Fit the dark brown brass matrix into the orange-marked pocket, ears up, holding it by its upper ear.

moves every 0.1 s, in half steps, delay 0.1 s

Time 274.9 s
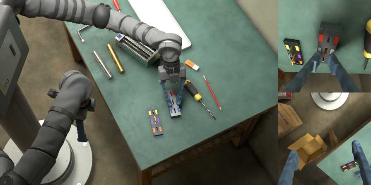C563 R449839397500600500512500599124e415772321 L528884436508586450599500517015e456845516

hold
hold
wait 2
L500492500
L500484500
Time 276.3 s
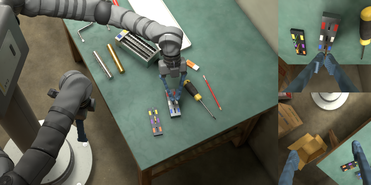C563 R449839397500600500512500599124e415773321 L528873435509586450599500517002e459840517

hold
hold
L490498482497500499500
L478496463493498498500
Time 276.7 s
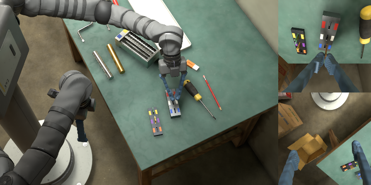C563 R449839397500600500512500599124e415772321 L528872435509586450599500517002e459840517

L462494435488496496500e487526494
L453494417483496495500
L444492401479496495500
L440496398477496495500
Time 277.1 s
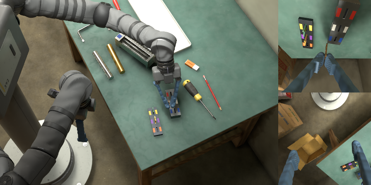C563 R449839397500600500512500599124e415773321 L522872425512583445598499519002e458843516

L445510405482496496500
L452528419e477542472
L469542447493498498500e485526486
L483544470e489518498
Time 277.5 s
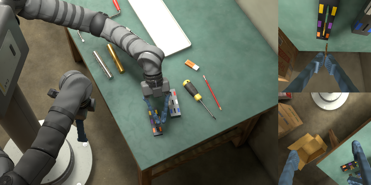C563 R449839397500600500512500599124e415773321 L513874409514577438598499521002e453852510

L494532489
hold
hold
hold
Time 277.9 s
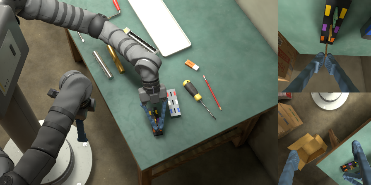C563 R449839397500600500512500599124e415772321 L512879407515576437598499522002e452854510

hold
L501502502
L501506502502502499500
L501510502
L500512500
L500512500
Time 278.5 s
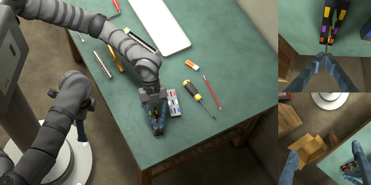C563 R449839397500600500512500599124e415772321 L512880407515576437598499521002e452854510

L500514500
L500512500
L500512500
L500512500
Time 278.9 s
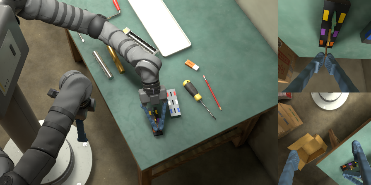C563 R449839397500600500512500599124e415772321 L512882407514577437598498521002e451855510

L500514500
L500514500
L500514500
L500512500
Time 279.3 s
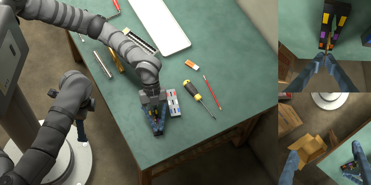C563 R449839397500600500512500599124e415772321 L512884407514576437598499521002e451856510

hold
hold
L500500500
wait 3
L500500500500500500512
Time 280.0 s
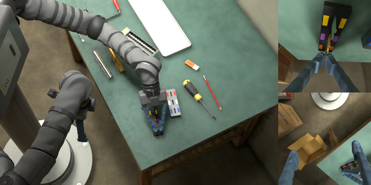C563 R449839397500600500512500599124e415772321 L512885407514577437598499521002e450856510

hold
hold
hold
hold
L500488500
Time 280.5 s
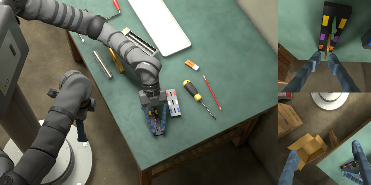C563 R449839397500600500512500599124e415772321 L512885407514577437598499521018e450856510

L501472502500500500520
L498446507
L497424516500500500540
L494414525500500500540
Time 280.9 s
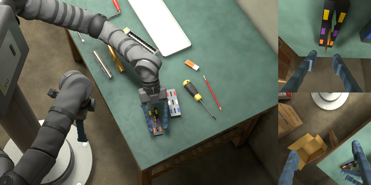C563 R449839397500600500512500599124e415773321 L512879408515577437598498521043e451855510

L493414534501500502540
L493430534499500503533
L493446528
L495468517
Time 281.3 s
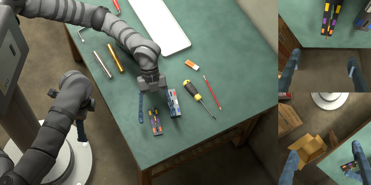C563 R449839397500600500512500599124e415773321 L511866413515576437598499521110e455849515

hold
L499494503
hold
hold
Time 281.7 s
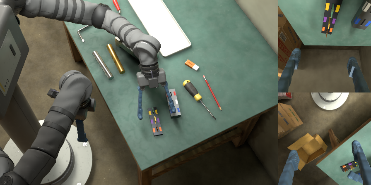C563 R449839397500600500512500599124e415773321 L510863415514576437598499521110e455847517

hold
hold
hold
hold
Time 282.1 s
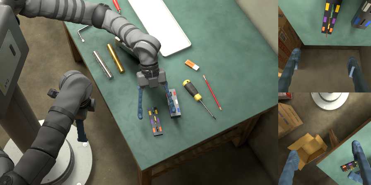C563 R449839397500600500512500599124e415773321 L510863415514576437598499521110e455847517

hold
hold
hold
hold
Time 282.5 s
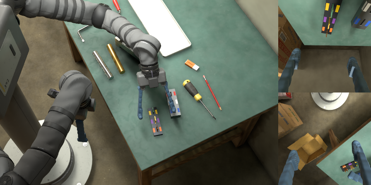C563 R449839397500600500512500599124e415772321 L510863415514576437598499521110e455847517

done
